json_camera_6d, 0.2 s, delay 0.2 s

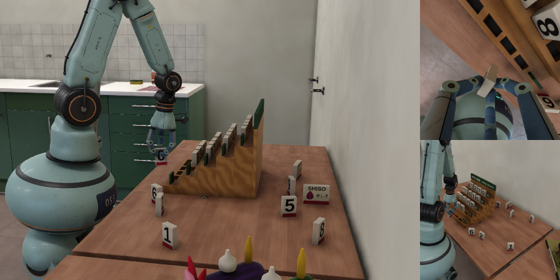R -175 42 1536, -14 96 25, 12 27 -96, 17, tips 0 -22 147, 11 7 145, -12 8 146. Base. Camera 1333, 0 -97 -24
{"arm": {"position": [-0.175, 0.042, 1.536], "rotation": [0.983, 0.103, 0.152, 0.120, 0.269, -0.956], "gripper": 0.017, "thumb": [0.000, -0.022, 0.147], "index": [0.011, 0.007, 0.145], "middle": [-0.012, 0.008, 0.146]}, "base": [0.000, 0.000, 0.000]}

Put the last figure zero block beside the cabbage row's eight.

{"arm": {"position": [-0.151, 0.027, 1.514], "rotation": [0.910, -0.010, 0.415, 0.405, 0.246, -0.881], "gripper": 0.002, "thumb": [0.000, -0.016, 0.145], "index": [0.008, 0.005, 0.144], "middle": [-0.006, 0.003, 0.142]}, "base": [0.000, 0.000, 0.000]}
